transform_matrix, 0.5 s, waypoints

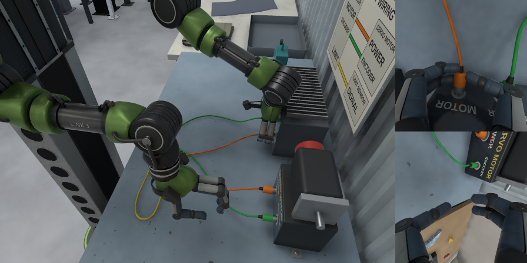R 429 -271 137, 70 -9 -71, 70 25 67, 33, tips 0 -25 130, 12 25 131, -12 25 130. L 543 68 40, -6 -13 -99, 2 99 -13, 11, tips 0 14 127, 12 -10 130, -12 -16 130. Base. Camera 461 -523 645, -16 68 -71, 98 19 -4
right matrix: -0.114 0.704 0.701 0.429 0.964 0.248 -0.093 -0.271 -0.239 0.665 -0.707 0.137; gripper: 0.033; thumb: 0.000 -0.025 0.130; index: 0.012 0.025 0.131; middle: -0.012 0.025 0.130
left matrix: -0.998 0.023 -0.064 0.543 0.031 0.991 -0.133 0.068 0.060 -0.134 -0.989 0.040; gripper: 0.011; thumb: 0.000 0.014 0.127; index: 0.012 -0.010 0.130; middle: -0.012 -0.016 0.130
base: 0.000 0.000 0.000

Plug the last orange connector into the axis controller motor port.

right matrix: -0.114 0.705 0.700 0.430 0.964 0.248 -0.093 -0.270 -0.239 0.664 -0.708 0.137
left matrix: -0.998 0.024 -0.061 0.551 0.032 0.991 -0.134 0.068 0.057 -0.135 -0.989 0.040; gripper: 0.000; thumb: 0.000 0.003 0.119; index: 0.012 0.000 0.124; middle: -0.012 -0.004 0.124
